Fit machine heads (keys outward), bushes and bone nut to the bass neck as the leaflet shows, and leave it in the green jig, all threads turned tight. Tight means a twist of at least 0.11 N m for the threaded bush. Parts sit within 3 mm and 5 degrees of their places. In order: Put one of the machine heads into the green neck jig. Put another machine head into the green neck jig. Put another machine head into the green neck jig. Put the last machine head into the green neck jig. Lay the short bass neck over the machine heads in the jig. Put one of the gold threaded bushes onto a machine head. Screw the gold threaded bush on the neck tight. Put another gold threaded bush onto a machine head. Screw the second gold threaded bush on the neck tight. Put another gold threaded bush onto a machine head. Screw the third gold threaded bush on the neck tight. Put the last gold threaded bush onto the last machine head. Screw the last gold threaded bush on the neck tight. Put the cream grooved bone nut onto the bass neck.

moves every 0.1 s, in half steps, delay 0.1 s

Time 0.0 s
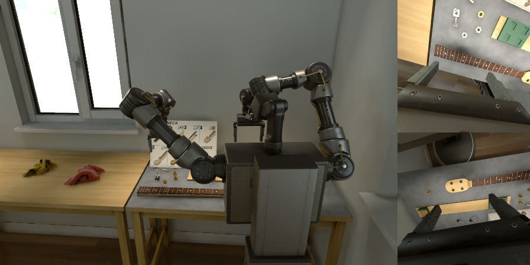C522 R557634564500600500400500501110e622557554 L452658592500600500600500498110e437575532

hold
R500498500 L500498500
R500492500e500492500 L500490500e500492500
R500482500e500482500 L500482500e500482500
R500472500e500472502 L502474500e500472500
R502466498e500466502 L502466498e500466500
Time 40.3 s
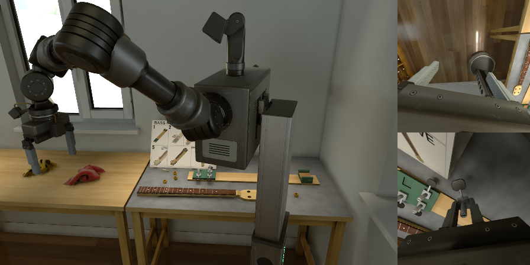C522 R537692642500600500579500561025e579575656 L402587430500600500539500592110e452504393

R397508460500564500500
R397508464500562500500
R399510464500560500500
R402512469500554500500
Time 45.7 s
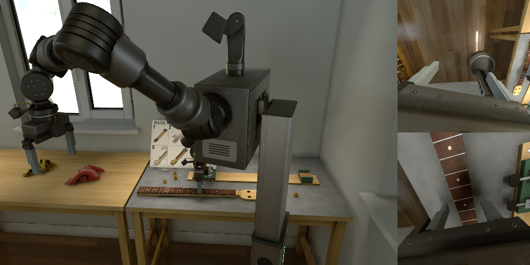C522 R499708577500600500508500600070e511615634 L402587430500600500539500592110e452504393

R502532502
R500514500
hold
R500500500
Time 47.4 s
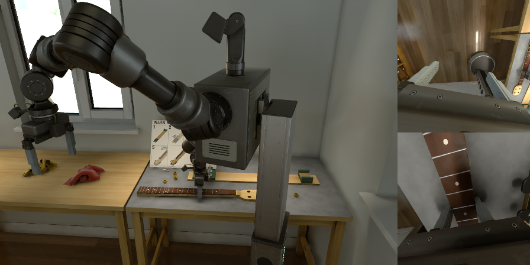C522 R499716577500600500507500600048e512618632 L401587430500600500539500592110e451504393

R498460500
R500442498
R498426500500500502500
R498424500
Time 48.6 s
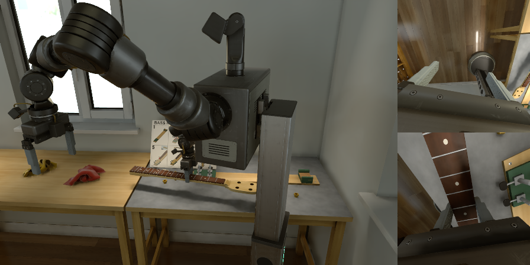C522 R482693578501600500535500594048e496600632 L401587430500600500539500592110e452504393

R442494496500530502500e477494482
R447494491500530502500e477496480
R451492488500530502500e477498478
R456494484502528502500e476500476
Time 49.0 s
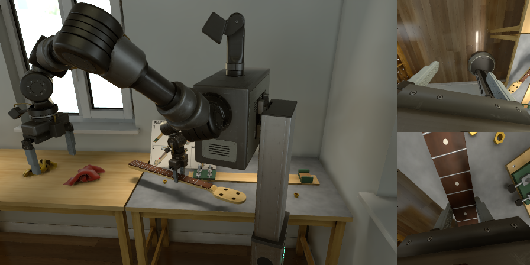C522 R470693577500600500557500582048e491599628 L401587430500600500539500592110e452504393

R461496481502528502500e474500473
R465494478500530502500e476500474
R472494477500528500500e472492473
R478494476500528500500e469486470
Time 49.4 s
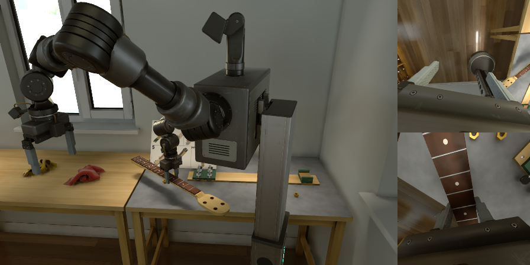C522 R462693574500600500572500569048e487600624 L401587430500600500539500592110e452504393

R484494473500526500500e474490473
R489492472500528502500e480500474
R495492471500528500500e484504477
R501494470500528500500e482498477
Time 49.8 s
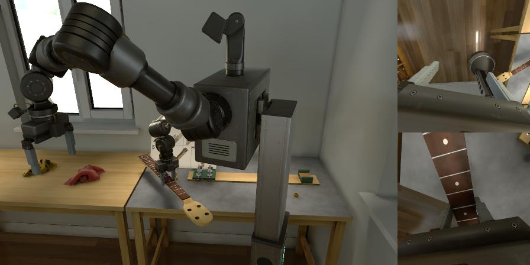C522 R459692568500600500586500551048e482599619 L401587430500600500539500592110e452504393

R507494473500528500500e481490479
R511494471500528500500e483492479
R517494474500528500500e487492483
R522494477500526500500e486490485
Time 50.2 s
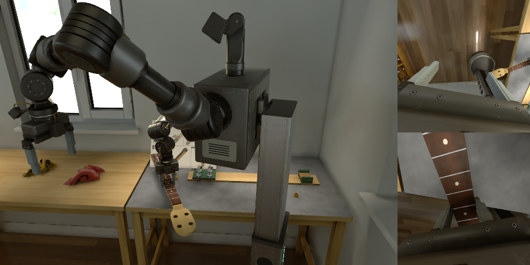C522 R459692562500600500596500529048e479598614 L401587430500600500539500592110e452504393

R527494482500528500500e491492492
R533494485500528500500e499502496
R536494490500528500500e498496500
R539496495500528500500e496492499
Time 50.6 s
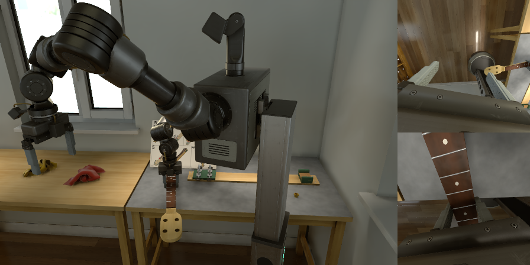C522 R465691558500600500600500506048e478598612 L401587430500600500539500592110e452504393

R543496499498528500500e503496507
R546496506498528498500e512504514
R549496512500528498500e517508519
R550496519500528500500e519506521
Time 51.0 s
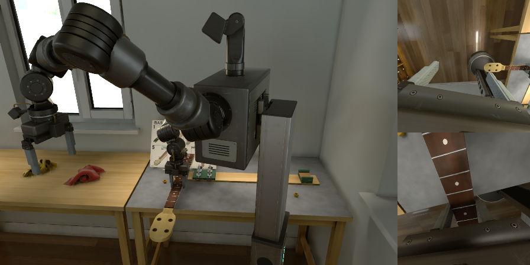C522 R473691558500600500598500483048e479598614 L401587430500600500539500592110e452504393

R551496523500528500500
R554496530500528498500
R555496536500530498500
R556498542502530500500
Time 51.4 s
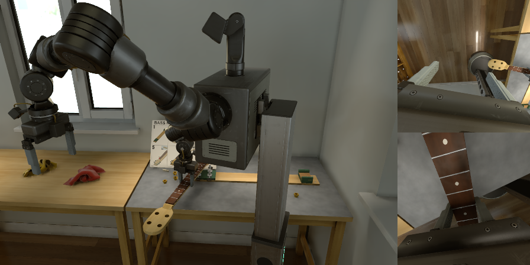C522 R484691563500600499592500460048e484600620 L401587430500600500539500592110e452504393

R557498546502530500500
R558498551500528498500
R558498555500528498500
R559498559500530498500
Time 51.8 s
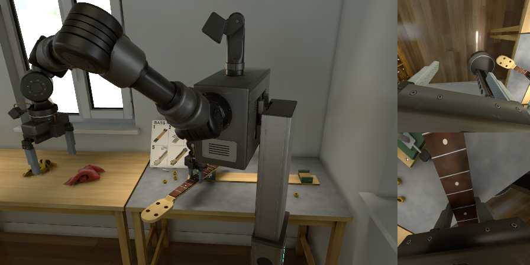C522 R496691573499600500580500440048e495601631 L401587430500600500539500592110e452504393

R560498561500530500500
R562498565502532498500
R563498570502532498500
R565498570500532498500
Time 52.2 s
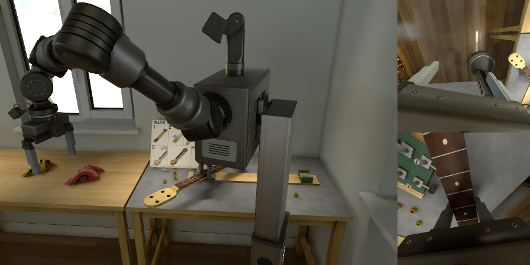C522 R508692586500600500564500423048e513600644 L401587430500600500539500592110e452504393

R565498570500532498500
R569498571500532498500
R571498569502532500500
R574498566502530500500
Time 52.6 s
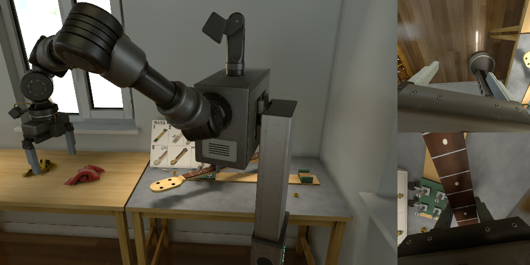C522 R522692601500600500544499410048e540595654 L401587430500600500539500592110e452504393

R577498560500530498500
R582498555500530498500
R587498548500530500500
R591496538502528500500
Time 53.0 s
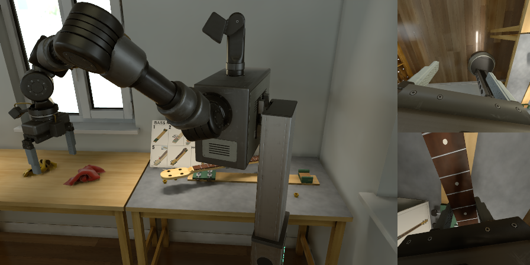C522 R538693613500600500523500403048e567585657 L402587430500600500539500592110e452504393

R595496525500526498500
R598496511500522498500
R596496496500518498500
R592496485500516498500
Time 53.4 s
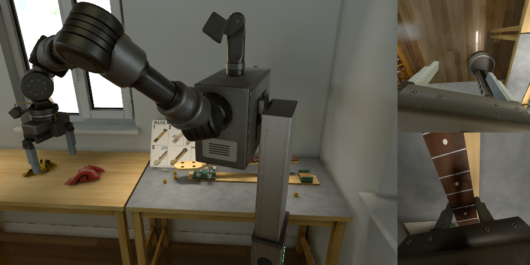C522 R557693619500600500503500400048e585575654 L402587430500600500539500592110e452504393

R578496481500514500500
R566496483500512500500
R544496489500508498500
R527496495
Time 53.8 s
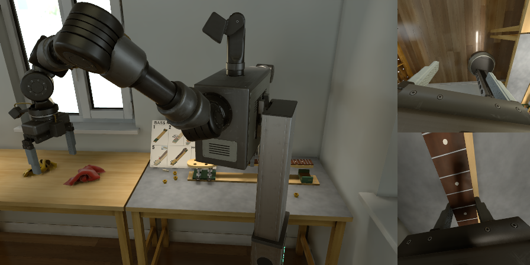C522 R576693616499600500491500400048e591571652 L402587430500600500539500592110e452504393

R513496496
R505496497498502498500
hold
hold
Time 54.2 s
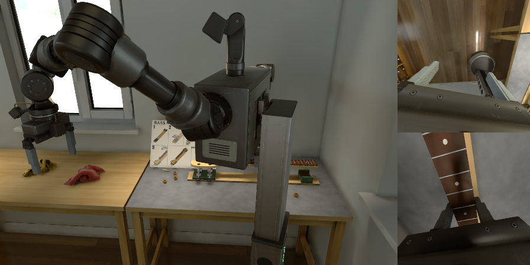C522 R578693615501600500491500400048e591571652 L402587430500600500539500592110e452504393

R500498498500500502500
R500500498
R498502498
R496504497
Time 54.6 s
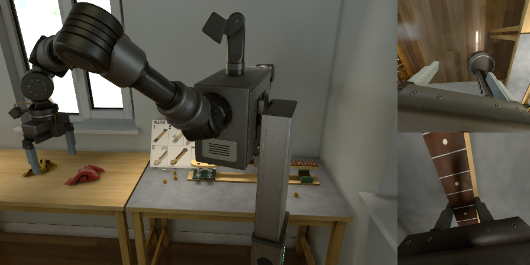C522 R578694615499600500490499401048e591571652 L402587430500600500539500592110e452504393

R496506499
R498510500
R500516498500502500500
R500522498
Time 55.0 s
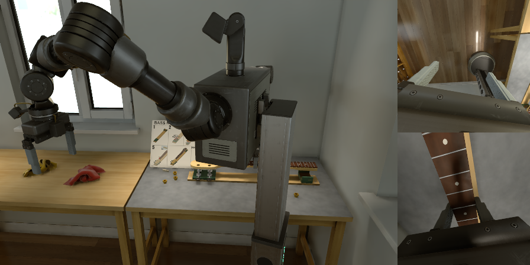C522 R577696615500600499490499401048e590573652 L401587430500600500539500592110e452504393

R500524498
R500524498
R500522498
R500518500
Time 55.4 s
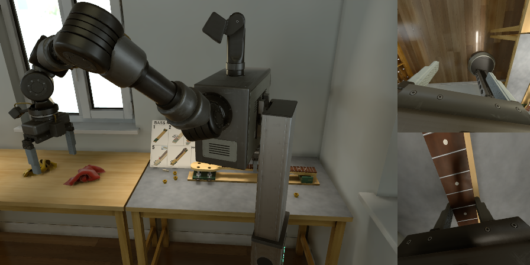C522 R577702615499600499489499401048e587579653 L402587430500600500539500592110e452504393

hold
hold
hold
R500496498
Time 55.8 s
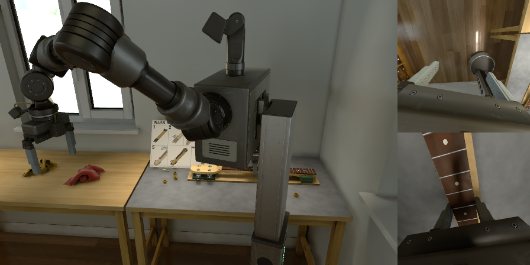C522 R577705615499600499489499401048e585582653 L402587430500600500539500592110e452504393

hold
R501500496
R501504494
R501508494
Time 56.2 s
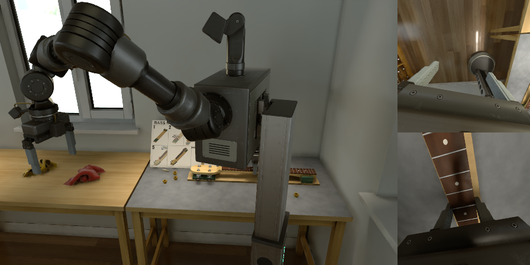C522 R578705615500600500489499401048e585582653 L402587430500600500539500592110e452504393

R500506498
hold
hold
R500498498
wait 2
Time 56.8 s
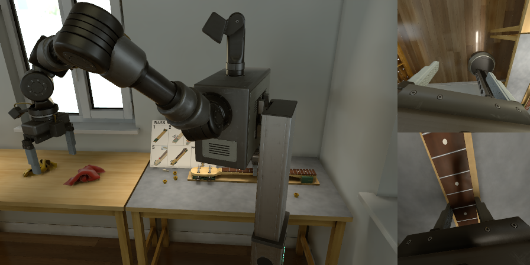C522 R578707615499600500490500401048e584584653 L401587430500600500539500592110e452504393

R500498500
R501498504
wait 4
R500502500500500500517
hold
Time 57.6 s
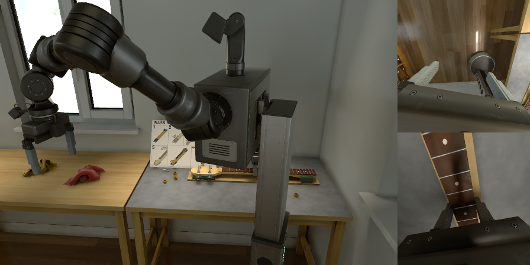C522 R578707615500600499489499401048e584584653 L401587430500600500539500592110e452504393

hold
hold
R500498500
R500488500
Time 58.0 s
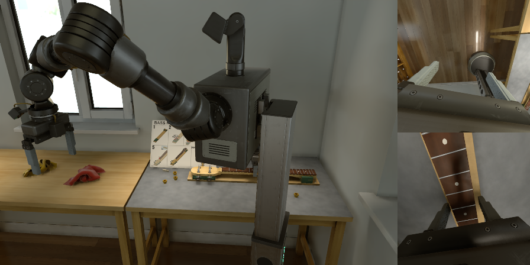C522 R578707615500600499489499401065e584584653 L401587430500600500539500592110e452504393

R500474500
R503452496502496500500
R510438490500488500496
R529448473500470500500
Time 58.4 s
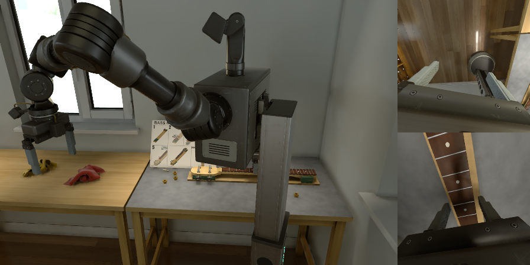C522 R578700615499600500491500400065e589576653 L401587430500600500539500592110e452504393

R546466455500452500492
R559484443500438500500
R565496440500430500496e511548486
R568500437502426500500e520564479
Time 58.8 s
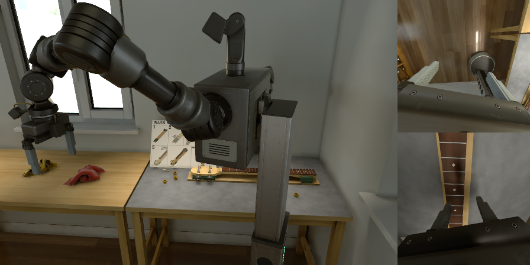C522 R586693607500600500521500402057e590576652 L402587430500600500539500592110e452504393

R575500432502424500496
R573500431500424500500
R568502435500426500496e538566458
R568502433502426500500
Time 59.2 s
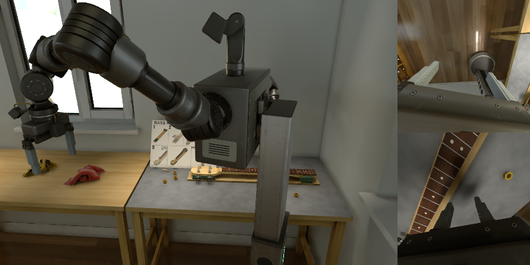C522 R601693593500600500568500426049e595590647 L401587430500600500539500592110e452504393

R570500435502426500496
R566500436500428500500e555540442
R564504438500430500497e563522442
R556518447500440500500e550524444
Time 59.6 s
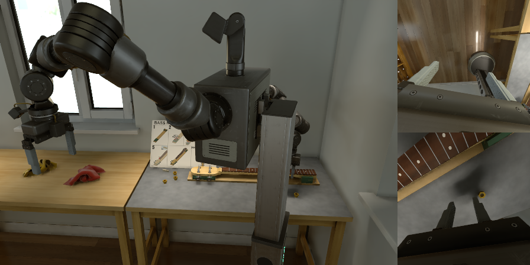C522 R617694578500600500597500477038e608602633 L401587430500600500539500592110e452504393

R544534457502452500500e529538452
R524552476500472500500
R510562490500488500500
R500554500
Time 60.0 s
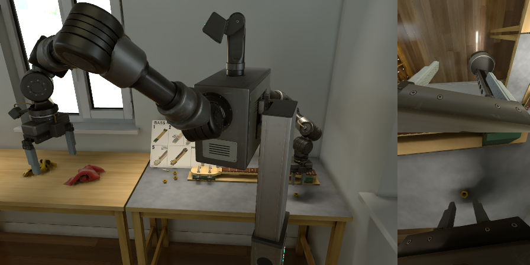C522 R625700570499600500600501506038e612608626 L402587429500600500539500592110e452504393

R498536502
R500516502
hold
hold
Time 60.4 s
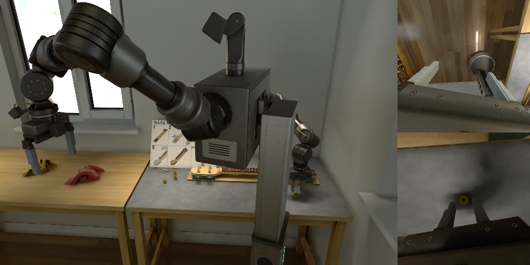C522 R625709570499600500600501507038e611612624 L401587430500600500539500592110e452504393

hold
R500510500500502500500
R498520500500504500500
R498526500500504500500
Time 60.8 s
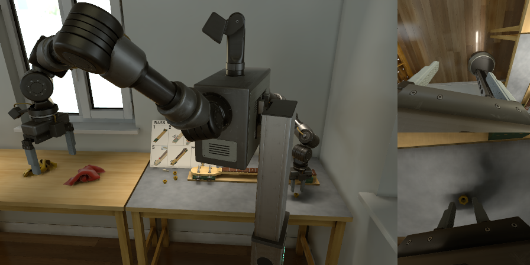C522 R625709570500600500600500507038e611612624 L401587430500600500539500592110e452504393

R498526500
R500516500
hold
hold
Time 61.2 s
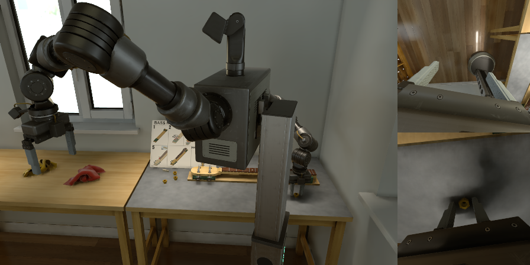C522 R624714570500600500600500505038e610615623 L402587430500600500539500592110e452504393

R500500500500500498462
hold
R500500500500500500500
hold
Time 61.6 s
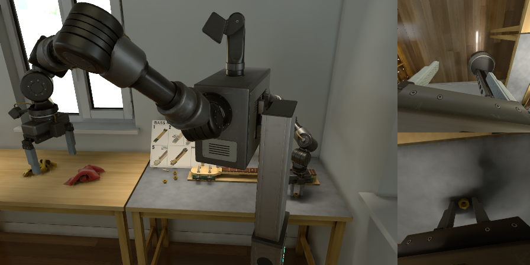C522 R624714570500600500600500505029e610615623 L401587430500600500539500592110e452504393

hold
hold
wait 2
R500488500
R500472500
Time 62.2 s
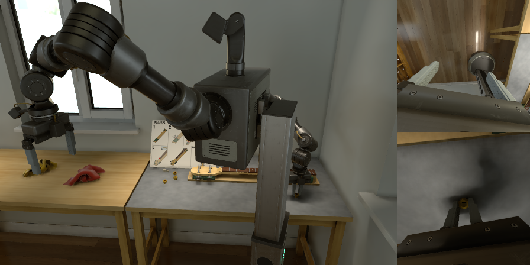C522 R624714570500600500600500505021e610615623 L401587430500600500539500592110e452504393

R500446500
R496426501500498500500
R482418513500486502500
R463426528500470502500
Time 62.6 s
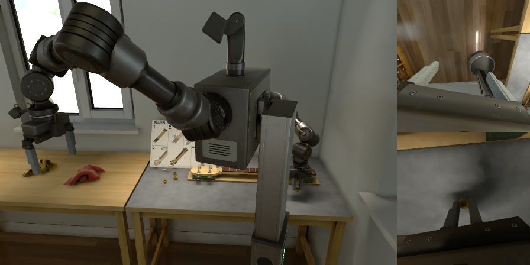C522 R624704570501600500600499506021e612609625 L402587430500600500539500592110e452504393

R441450547500452502500
R423478560500440502500
R413494566500432500500e445458561
R413498568500430500500
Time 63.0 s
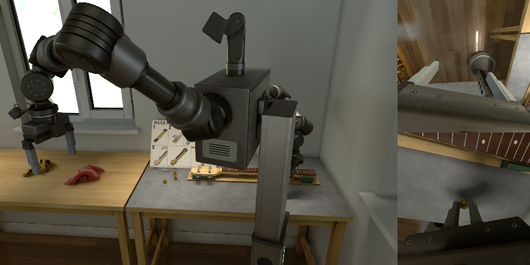C522 R611693581500600500591500542021e604597639 L402587430500600500539500592110e452504393

R413496566500432500500
R411496566500430500500
R408496563500430502500
R408496561498430502500
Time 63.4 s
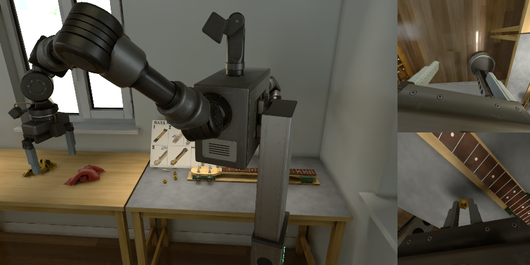C522 R592692595500600501558499582021e594584649 L402587430500600500539500592110e452504393

R409496557498430500500
R407494555500428498500
R404494550500428500500
R404494550500428500500
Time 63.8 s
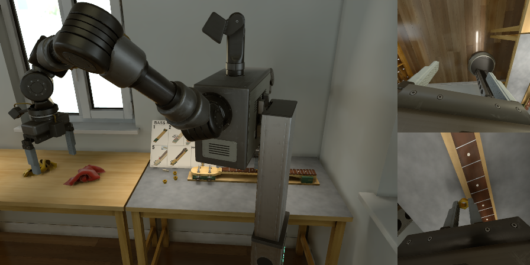C522 R575692605500600500516500599021e590576652 L401587430500600500539500592110e452504393

R403494546500428498500
R401494542500428498500
R399494533500430498500
R396492525500432498500
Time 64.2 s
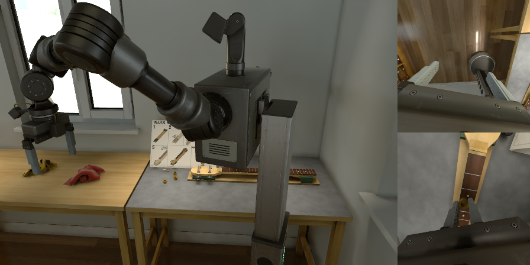C522 R554690615499600500464500593021e585578654 L402587430500600500539500592110e452504393

R394490514500436498500
R392490504500438498500e417554508
R391490497500438500500
R391492495502438500500
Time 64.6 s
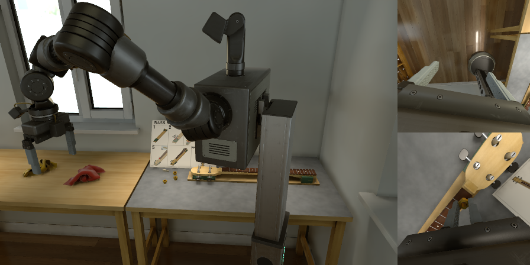C522 R528688619500600500421500562021e567590655 L402587430500600500539500592110e452504393

R392494493502434500500
R394494492500434500500e398530492
R410498493500440498500e405510496
R428506496500450500500e420498494
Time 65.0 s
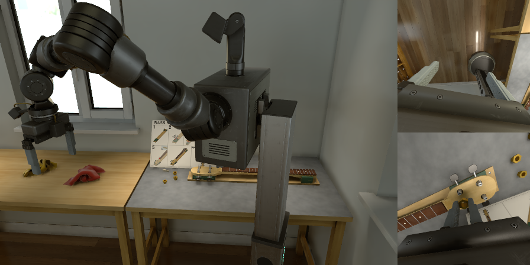C522 R506687618500600499402500519021e547597654 L401587430500600500539500592110e452504393

R456516496500468500500e452502494
R480522499500484500500e479510494
R496516499
hold
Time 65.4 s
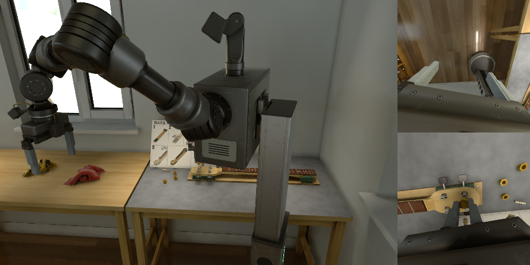C522 R497690617501600500400501498021e540597653 L401587430500600500539500592110e452504393

hold
hold
R500510500
R500520500
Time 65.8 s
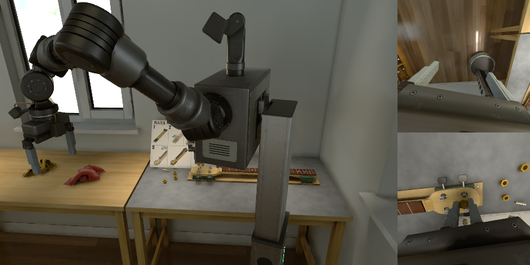C522 R498691617500600500400500498021e540598653 L402587430500600500539500592110e452504393

R500530500
R498534502
R500532502
R500524502
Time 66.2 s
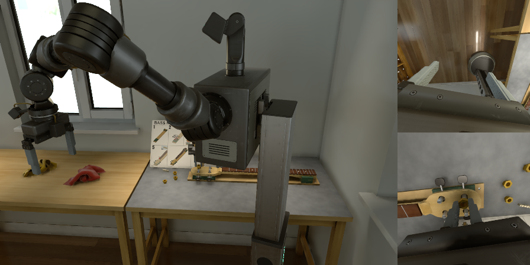C522 R497696617501600500400501498021e540601652 L401587430500600500539500592110e452504393

R500520500
R500520502
R500518502
R502514500
